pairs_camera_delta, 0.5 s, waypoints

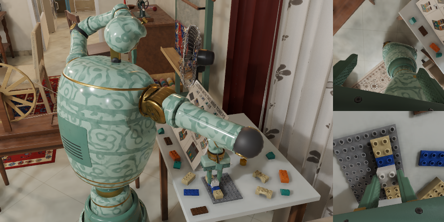R 199 289 1293, 2 88 47, -97 12 -19, 31. L -198 -253 1489, 1 87 49, 76 31 -57, 110. Base. Camera 932, -1 -87 -49

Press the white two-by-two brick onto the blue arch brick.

R: position x=+0 y=+10 z=+5 rotation rx=+0.3 ry=-0.2 rz=+0.2 grip=-10 | L: position x=+1 y=+0 z=-1 rotation rx=-0.2 ry=+0.2 rz=+0.0 | base forward=+0 left=+0 turn_left=+0.0
